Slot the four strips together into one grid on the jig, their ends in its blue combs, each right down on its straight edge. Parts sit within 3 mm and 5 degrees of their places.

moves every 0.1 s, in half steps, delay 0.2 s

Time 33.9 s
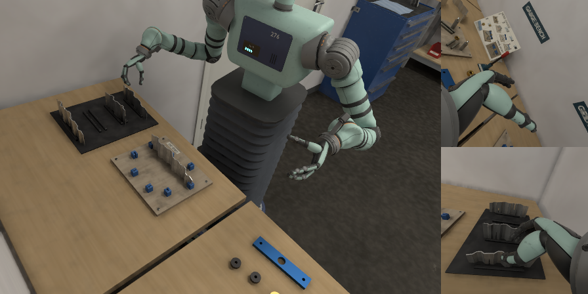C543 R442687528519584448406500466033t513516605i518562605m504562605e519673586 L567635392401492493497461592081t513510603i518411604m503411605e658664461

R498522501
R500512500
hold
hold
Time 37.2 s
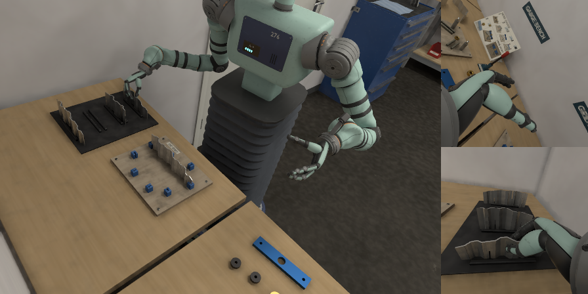C543 R442704525515582445404499473000t513534605i518544604m504543603e527676576 L567635392401492493497461592081t513510603i518411604m503411605e658664461

R498492501
R498480501500502500500
R497460500
R497442500
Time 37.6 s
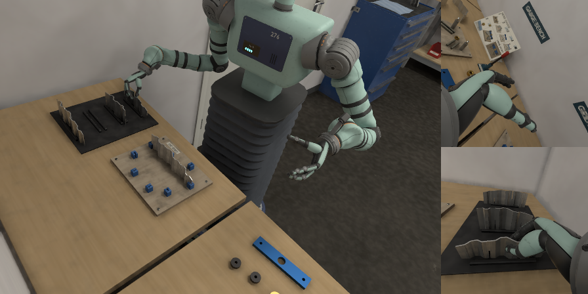C543 R442704526515582445404499473000t513533604i518543604m504542603e527676576 L567635392401492493497461592081t513510603i518411604m503411605e658664461

R500430500499500498500
R500426500e477502502
R498440501e478506491
R500462500e484504492
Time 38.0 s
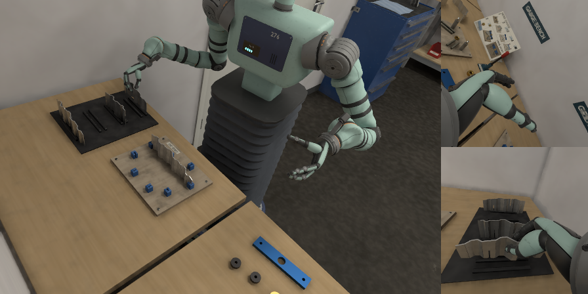C543 R441692526515582445403500474000t513533604i518543604m504542603e524676579 L567635392401492493497461592081t513510603i518411604m503411605e658664461

R499480498e492502496
hold
hold
hold
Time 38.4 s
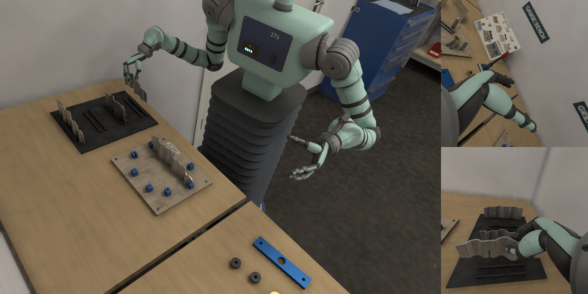C543 R441683526515582444403500474000t513533604i518543604m504542603e521677577 L567635392401492493497461592081t513510603i518411604m503411605e658664461

hold
R504492492500496500500
R510486480500490500500
R518480460500480500500
R526476441502472499500
